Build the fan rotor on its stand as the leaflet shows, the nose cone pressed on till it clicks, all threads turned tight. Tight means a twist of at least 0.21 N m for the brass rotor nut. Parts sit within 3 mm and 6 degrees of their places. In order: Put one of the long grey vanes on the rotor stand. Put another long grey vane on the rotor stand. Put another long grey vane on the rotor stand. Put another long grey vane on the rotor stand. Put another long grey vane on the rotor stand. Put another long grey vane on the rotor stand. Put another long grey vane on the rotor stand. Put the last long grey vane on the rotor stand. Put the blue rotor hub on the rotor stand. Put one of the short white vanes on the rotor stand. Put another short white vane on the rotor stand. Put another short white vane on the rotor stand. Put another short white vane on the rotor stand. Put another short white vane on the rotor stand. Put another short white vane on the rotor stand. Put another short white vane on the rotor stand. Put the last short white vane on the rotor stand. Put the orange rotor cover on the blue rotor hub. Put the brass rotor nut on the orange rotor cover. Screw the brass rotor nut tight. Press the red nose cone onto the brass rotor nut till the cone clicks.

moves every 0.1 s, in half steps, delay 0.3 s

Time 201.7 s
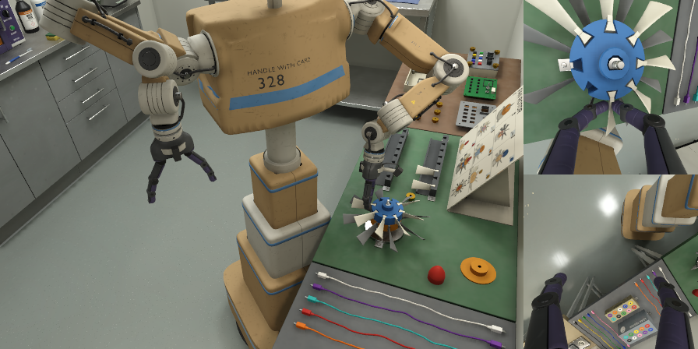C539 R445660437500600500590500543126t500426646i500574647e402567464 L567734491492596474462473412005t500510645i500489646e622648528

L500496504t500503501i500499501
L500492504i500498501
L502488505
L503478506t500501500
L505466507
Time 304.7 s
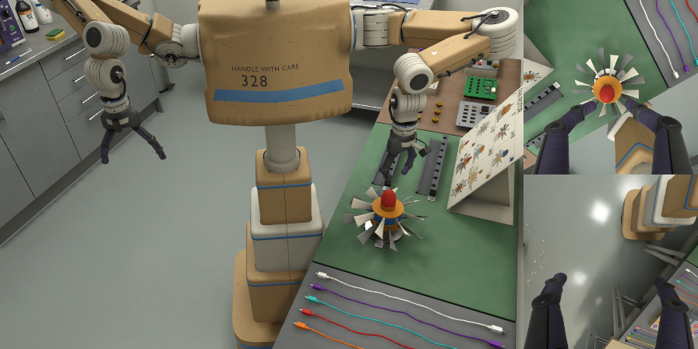C539 R409660469500600500600500503126t500426646i500574647e381568512 L581695478501600501417501444042t500530646i500471646e627603488

hold
hold
L501500503
hold
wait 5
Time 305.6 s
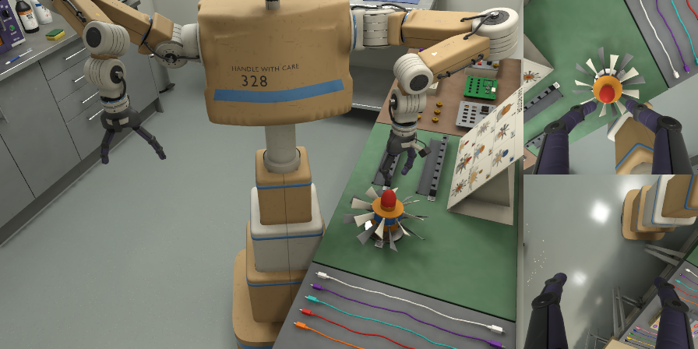C539 R409660469500600500600500503126t500426646i500574647e381568512 L581695478501600501417501444042t500530646i500471646e627603488

hold
hold
hold
hold
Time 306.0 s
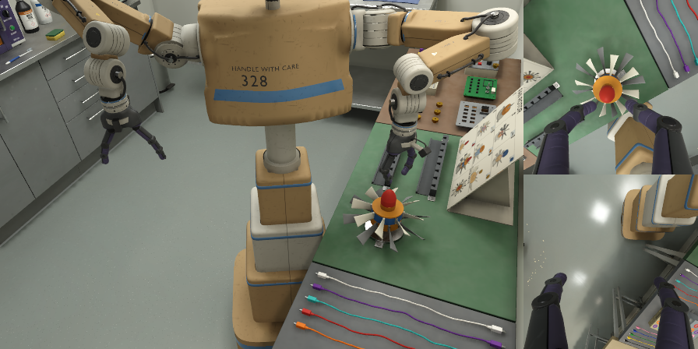C539 R409660469500600500600500503126t500426646i500574647e381568512 L581695478501600501417501444042t500530646i500471646e627603488

hold
hold
hold
hold
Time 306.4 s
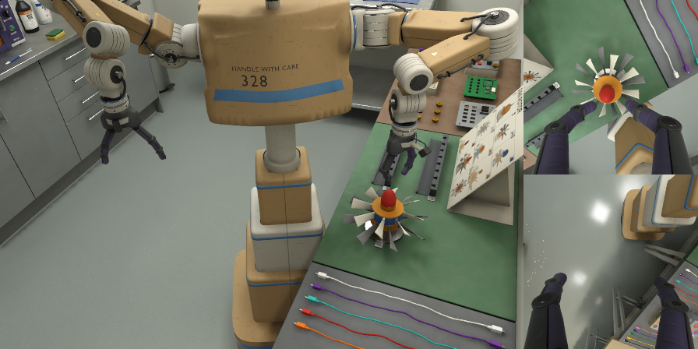C539 R409660469500600500600500503126t500426646i500574647e381568512 L581695478501600501417501444042t500530646i500471646e627603488

done
